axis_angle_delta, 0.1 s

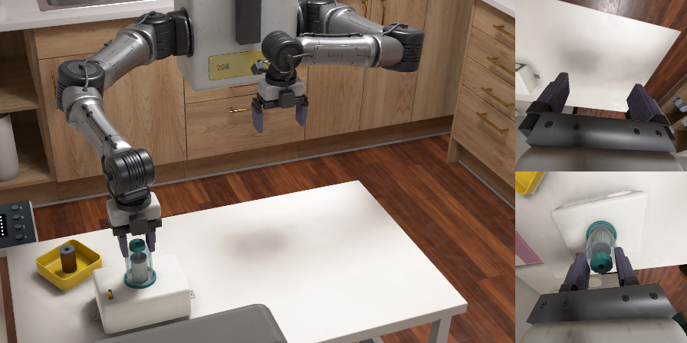R 656 -429 163, 0 0 -100, -1 100 0, 42. L 447 -44 269, 0 0 -100, 0 100 0, 94. Camera 1834 -619 1064, -80 30 -53, 35 94 1

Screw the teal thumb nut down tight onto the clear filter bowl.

right rotation: 0.00 0.00 1.00 27.0
left position: 0.0 0.0 0.0
